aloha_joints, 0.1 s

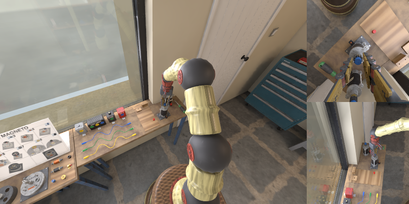R joints 7 25 24 84 0 47 20, 654 -79 179, 0 0 -100, 46 89 0, 28. Torso joints 284. Camera 55 172 952, 63 -16 -76, -24 -97 0
[0.127, 0.442, 0.419, 1.460, 0.001, 0.817, 0.347, 0.21, 0.284]

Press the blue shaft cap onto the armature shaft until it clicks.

[0.128, 0.441, 0.421, 1.462, 0.001, 0.813, 0.346, 0.21, 0.284]
